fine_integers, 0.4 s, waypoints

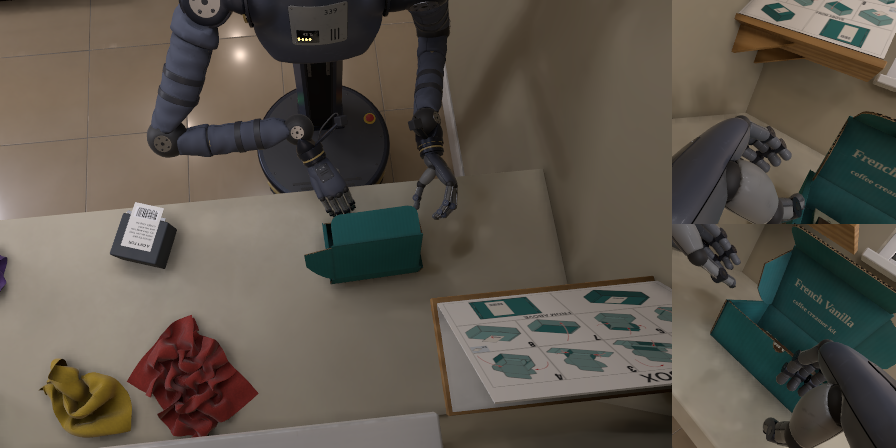R 435 29 53, 31 24 -92, 85 35 38, 40, tips 15 19 125, 21 74 126, 4 75 126, -12 73 122, -27 74 109. L 494 225 115, 81 -49 -34, -59 -74 -34, 40, tips 15 -20 124, 21 -74 126, 4 -75 125, -12 -74 122, -27 -76 109. Base. Camera 801 -30 1279, -24 2 -97, 10 100 0
43503,2918,5346,16178,24760,5707,4000,1498,1931,12461,2132,7385,12567,372,7477,12570,-1235,7322,12156,-2745,7439,10936,49439,22458,11484,22368,-10975,17456,3980,1484,-1958,12429,2091,-7397,12557,404,-7479,12489,-1238,-7396,12151,-2719,-7558,10897,0,0,0

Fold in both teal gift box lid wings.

47141,-4304,11162,20040,24119,9836,2655,1539,2731,12375,2131,6688,12488,372,6857,12562,-1235,6734,12162,-2746,7001,10937,51160,21656,11139,23251,-13453,15648,2740,1550,-2646,12381,2089,-6786,12507,402,-7243,12490,-1238,-7148,12151,-2725,-7486,10896,2,3,-1
